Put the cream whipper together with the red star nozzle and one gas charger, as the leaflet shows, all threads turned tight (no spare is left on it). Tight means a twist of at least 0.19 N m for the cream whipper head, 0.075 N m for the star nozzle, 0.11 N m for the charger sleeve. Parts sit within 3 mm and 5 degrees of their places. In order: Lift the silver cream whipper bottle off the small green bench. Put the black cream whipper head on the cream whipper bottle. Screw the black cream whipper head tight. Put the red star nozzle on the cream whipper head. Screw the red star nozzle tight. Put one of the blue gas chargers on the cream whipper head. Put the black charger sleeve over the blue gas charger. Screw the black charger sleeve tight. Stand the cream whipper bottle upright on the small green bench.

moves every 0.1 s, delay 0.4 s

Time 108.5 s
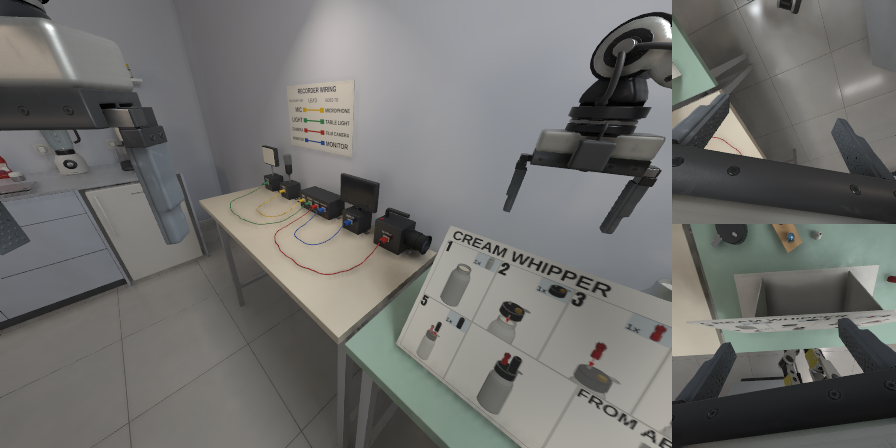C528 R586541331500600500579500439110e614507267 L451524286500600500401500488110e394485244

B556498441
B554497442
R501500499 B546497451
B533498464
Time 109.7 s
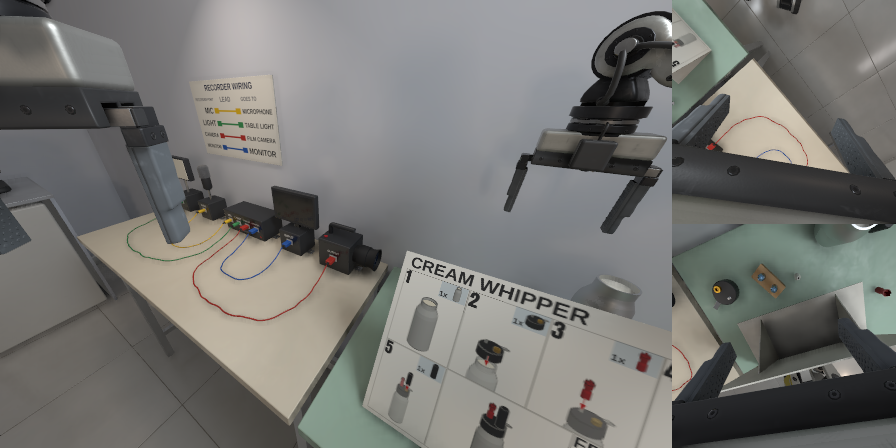C528 R586541331500600500579500439110e614507268 L451524286500600500401500488110e395485245

R518508500
R535516500
R551520499
R559521498
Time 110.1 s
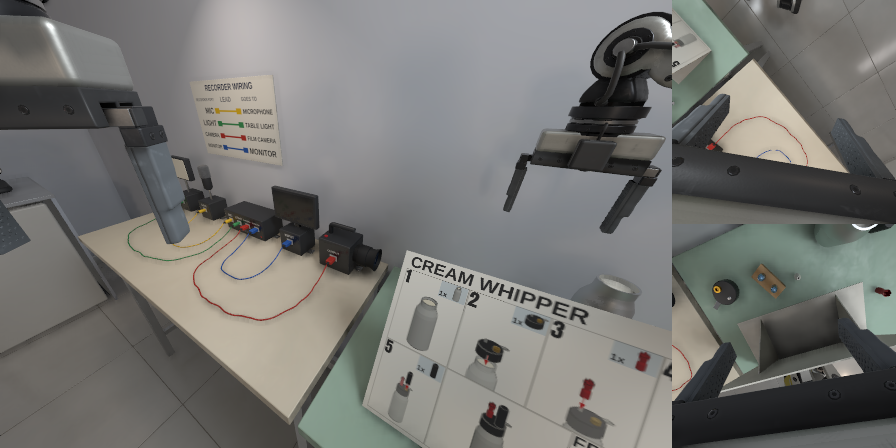C528 R586541331500600500579500439110e614507267 L451524286500600500401500488110e395485244

R562521498
R561523499
R554529499
R545535499
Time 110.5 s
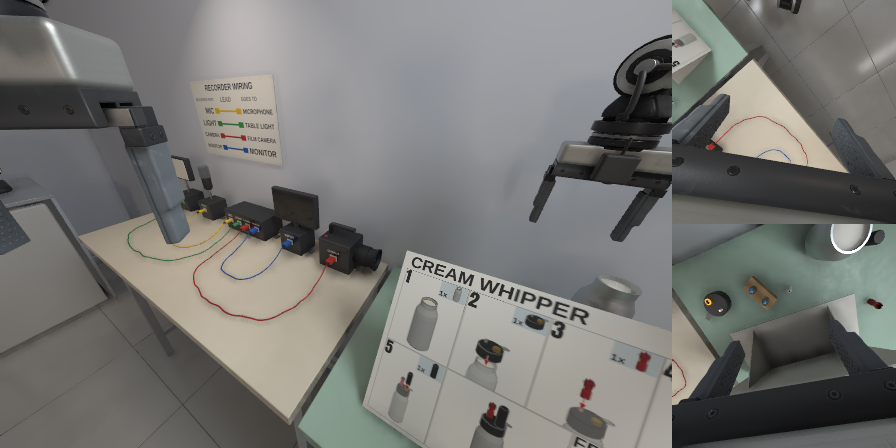C528 R599547331499600500579500439090e618513264 L451524286500600500401500488110e395485244

R528534499
R512528500501500499500
R503516501
hold
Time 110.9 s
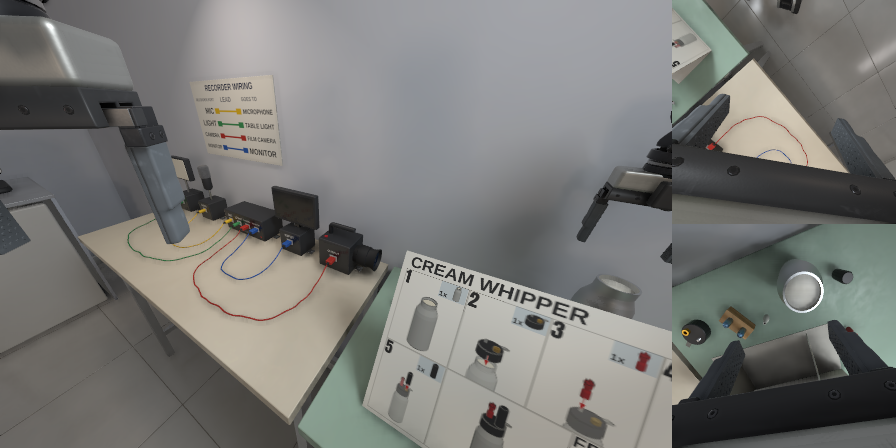C528 R624557330499600499579501439090e622521261 L451524286500600500401500488110e395485244

hold
hold
R499511499
R498522499e503513497
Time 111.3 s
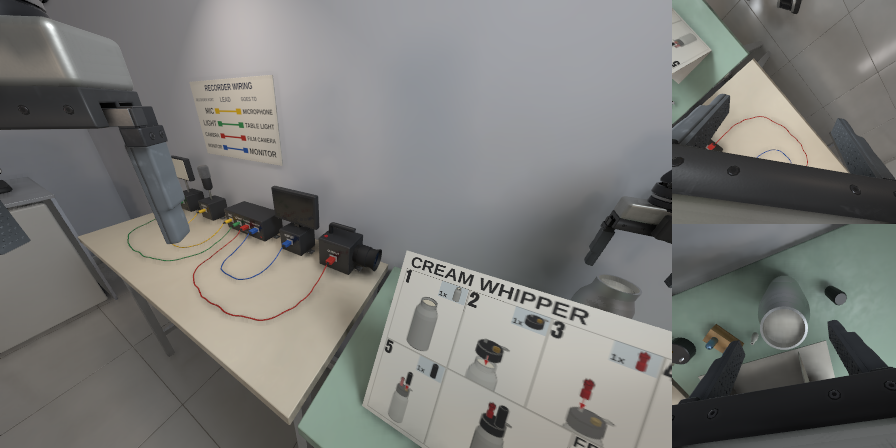C528 R632569330500600500579500439090e623526259 L451524286500600500401500488110e395485244

R499524499
R501518500
R500510500
R499506500
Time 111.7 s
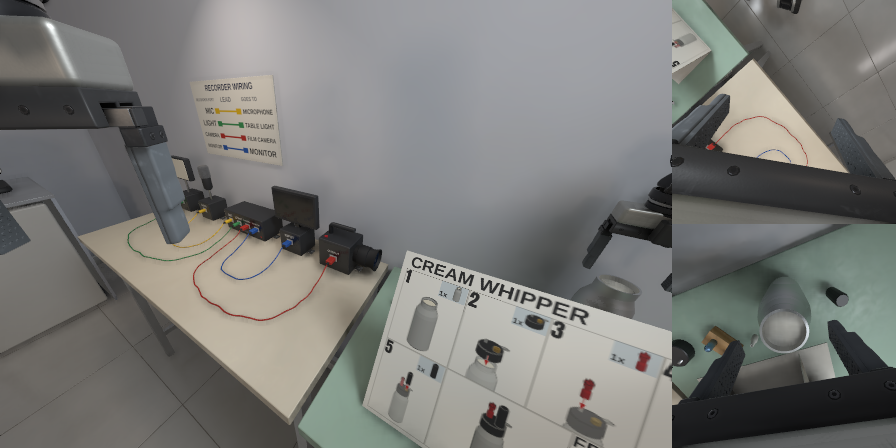C528 R632572330500600500579500439090e624527259 L451524286500600500401500488110e395485244

hold
hold
R500499500500500500460
R500499500500500500460
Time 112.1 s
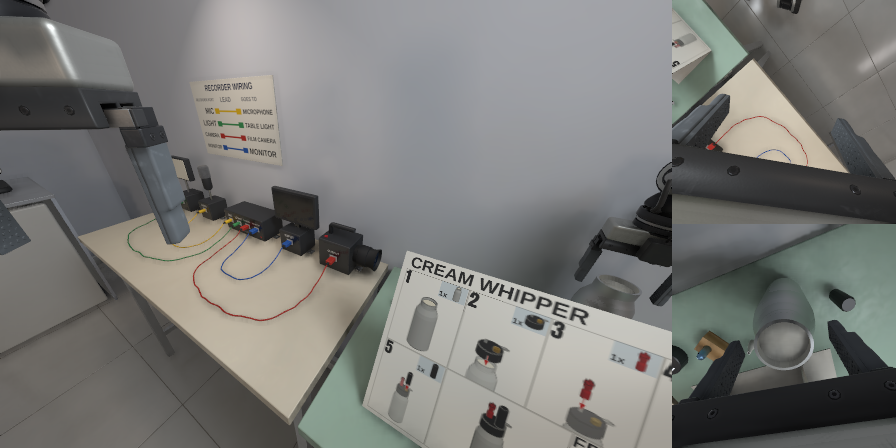C528 R632579330500600500579500439090e624530258 L451524286500600500401500488110e395485244

R500500500500500500460
R500500500500500500460
R500498500500500500490
R496486503500500500490
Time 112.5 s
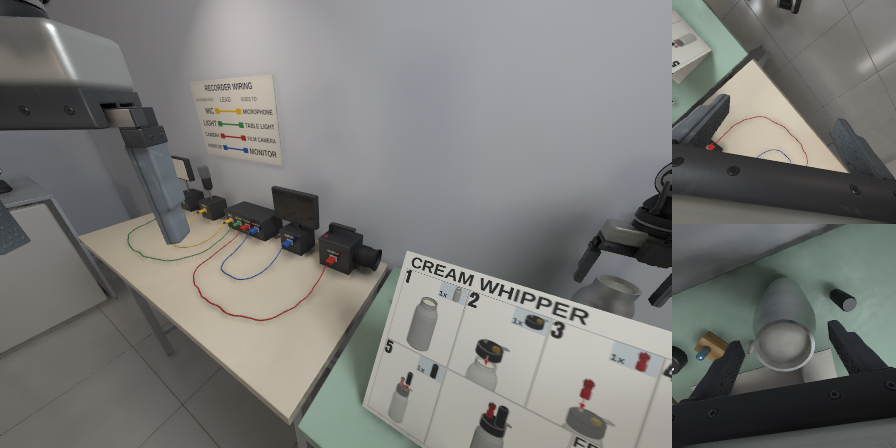C528 R631579329500600500579500439075e624530258 L451524286500600500401500488110e395485244

R490471506500500500490
R478462514
R467462520
R461466523
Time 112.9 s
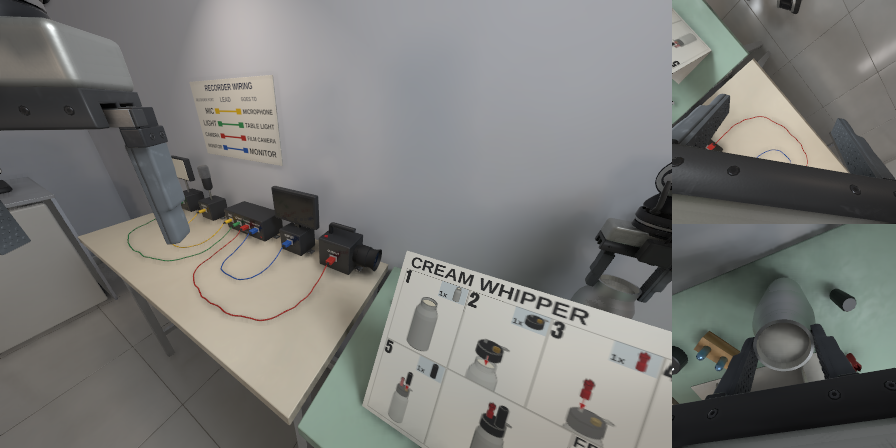C528 R631579329500600500579500439056e624530258 L451524286500600500401500488110e394485244

R459471523e484478523
R458475523e481478524
R456475523e479479525
R455476522e477481525
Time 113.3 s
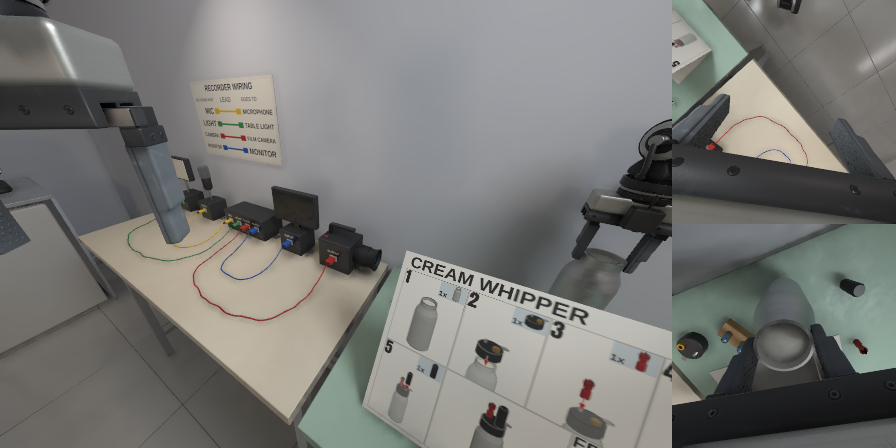C528 R621565336500600500579500439056e621525264 L451524286500600500401500488110e394485244

R455478521e475482525
R454481520e473484524
R453481519e471485524
R452483518e469487523
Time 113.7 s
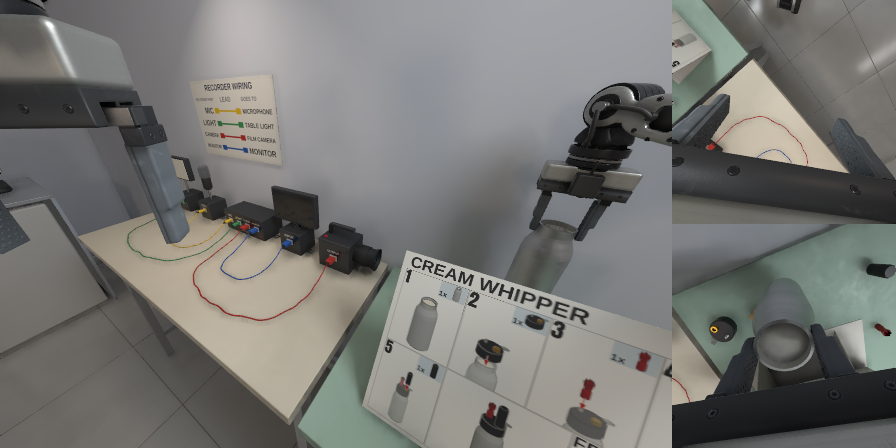C528 R603555346500600500579500439056e614516274 L451524286500600500401500488110e394485244

R451484517e467488522
R450486514e467490520
R449487512e466491518
R449490509e466492516
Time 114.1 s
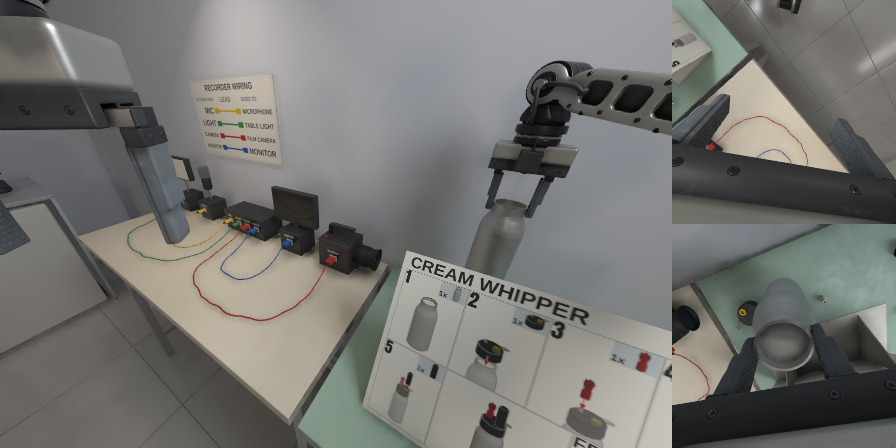C528 R583548354500600500579500439056e602509285 L451524286500600500401500488110e394485244

R447492506e466493513
R447495501
R447497497
R449500491
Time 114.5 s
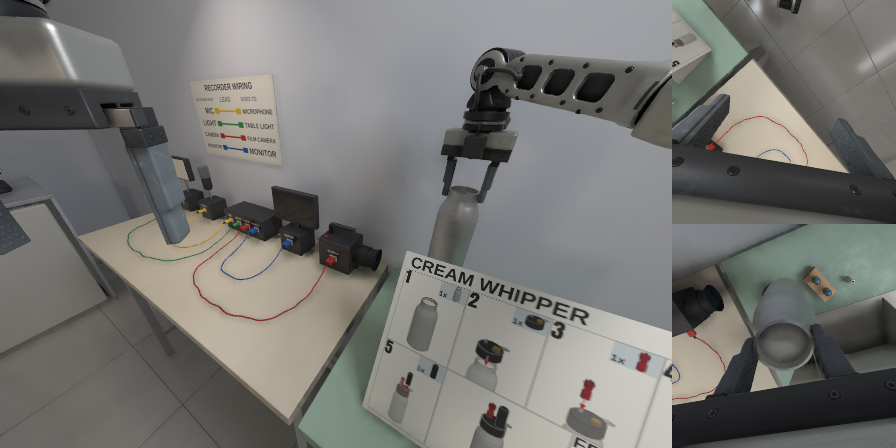C528 R562543360500600500579500439056e588505293 L451524286500600500401500488110e394485244

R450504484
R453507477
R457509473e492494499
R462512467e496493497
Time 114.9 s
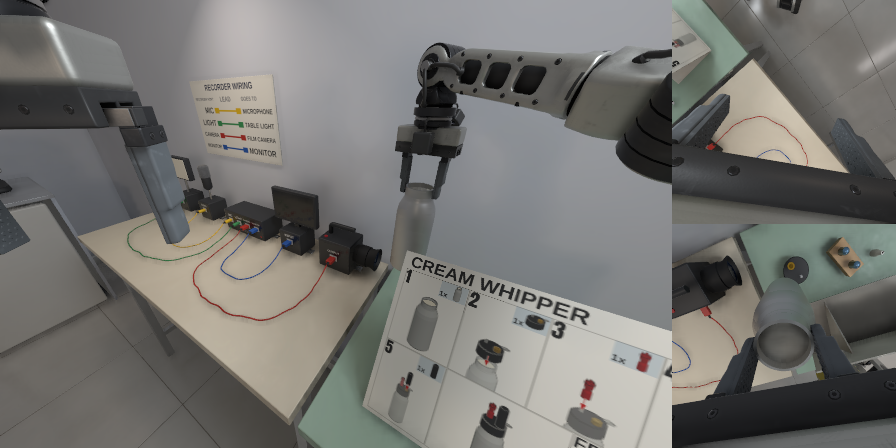C528 R539542360500600500579500439056e575503298 L451524286500600500401500488110e395485244

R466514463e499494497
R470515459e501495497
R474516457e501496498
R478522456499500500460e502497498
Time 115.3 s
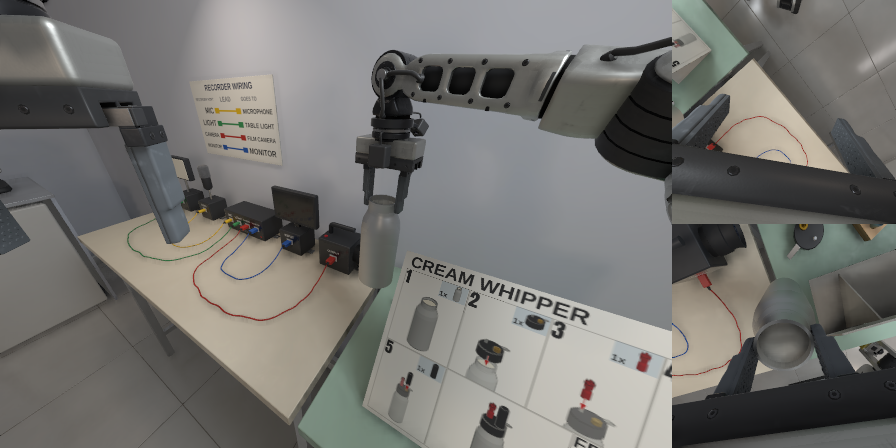C528 R519546350500600500579501439056e570501299 L451524286500600500401500488110e395485244

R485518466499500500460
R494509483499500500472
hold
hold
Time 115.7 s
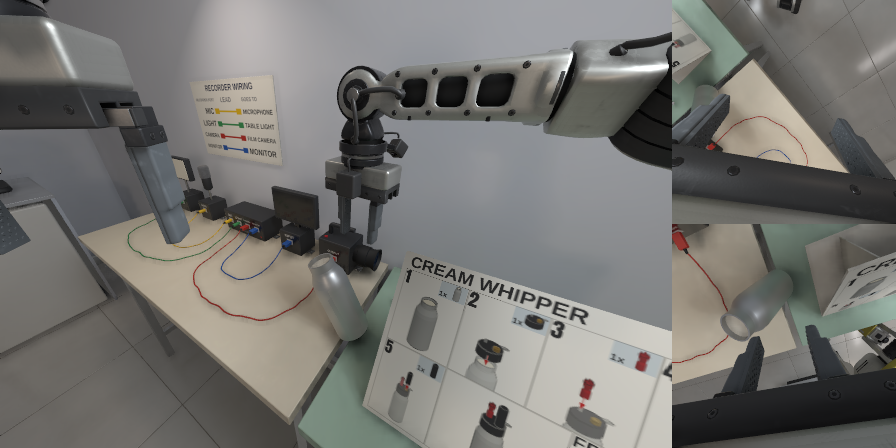C528 R507554333500600501579500439043e570499298 L451524286500600500401500488110e395485245

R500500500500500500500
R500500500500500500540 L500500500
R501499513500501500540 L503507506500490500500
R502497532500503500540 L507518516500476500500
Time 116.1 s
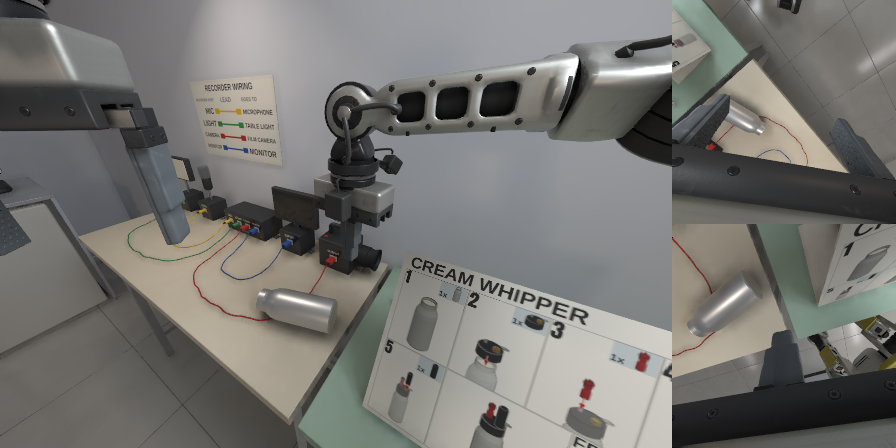C528 R504557326500600500579500439000e570498297 L451524286500600500401500488110e395485244

R508500549500505500540 L510527525500464500500e514493511
R516505557500507500540 L512531529500456500500e517493515
R528513554500508500521 L513531530500452500500e516498522
R537521546501509500500 L513531530500451500500e518499523
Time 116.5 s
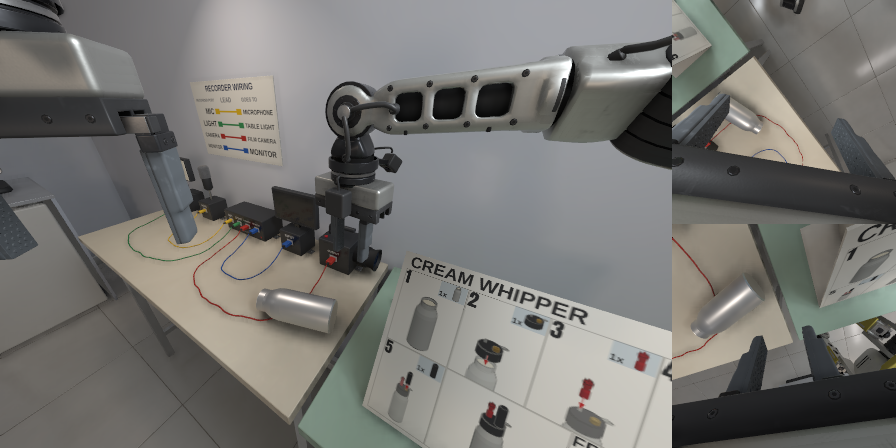C528 R505557330500600500578500438050e570499298 L452526288500600500403500477110e395485245

R544530536501508500500 L513530529500451500500e522496520
R547536526501508500500 L513529529501451500500e521500521
R548541516500507500500 L513528529501451500500e520504523
R547543510500506500500 L512528529501451500500e521505523
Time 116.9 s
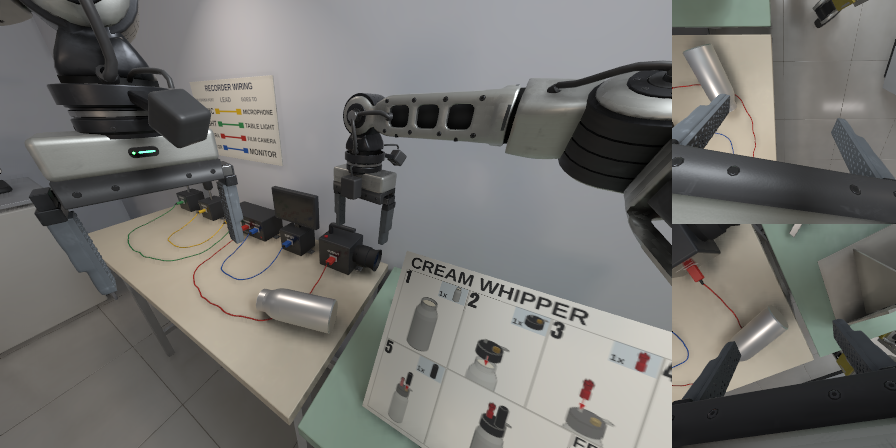C528 R513560352500600500571500430100e565505302 L457540300500600500436499423110e401483252

R545545505500506500500 L512527528501451500500e519508524
R544547501501506500500 L512527527501451500500e515515526
R539548497500505500500 L511527527501451499500e513519526
R534548496500505500500 L511527527500451499500e516518524
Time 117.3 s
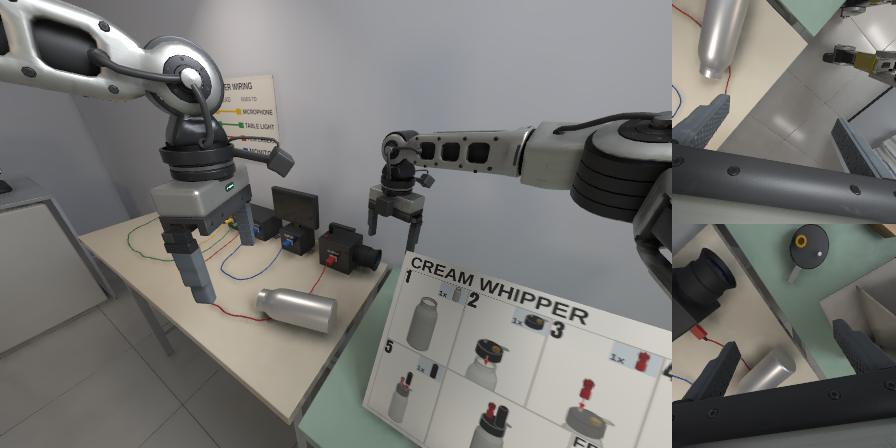C528 R533576362500600500563500422100e573514304 L462552312500600500503500400110e411483262

R524542497500504499500 L511526526500451500500e517519523
R514533497500503499500 L511526525501451500500e517519522
R505519499500502500500 L511527525501451500500e516521520
R501507500 L510527524501451500500e515525520
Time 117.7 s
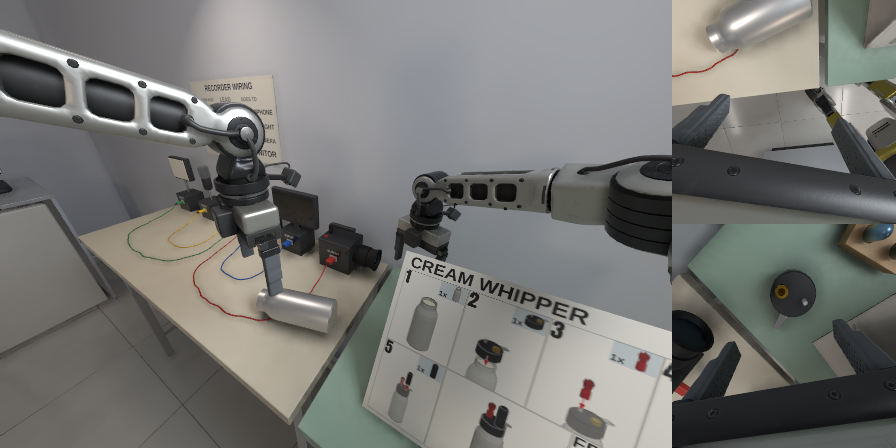C528 R550596362499600500557500418100e584522302 L467564324500600500568500427110e418489273

L510527523500451500500e515526519
L509527522500451500500e516526517
L509528521501451500500e515527515
L508529519501451500500e515526513
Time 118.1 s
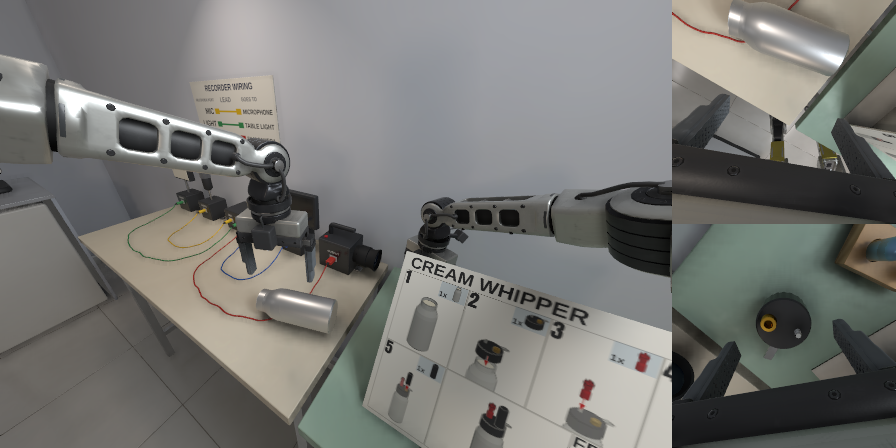C528 R556608362500600500553500415100e587529302 L472575335500600500600500491110e425497282

L507528516500453500500e514525511
L505528512500456500500e511524509
L503524508501465500500e509518507
L501519504501475500500e504513504
